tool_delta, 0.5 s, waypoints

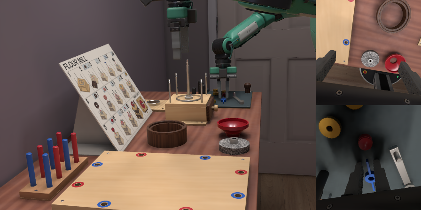R 255 430 1670, -3 98 -21, 98 0 -17, 18. L 56 155 1120, 0 100 0, 24 0 97, 110. Base. Camera 1253, -1 26 96, 100 6 0

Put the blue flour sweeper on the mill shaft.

R498500495500500500482 L500500500500500500500 B500500500
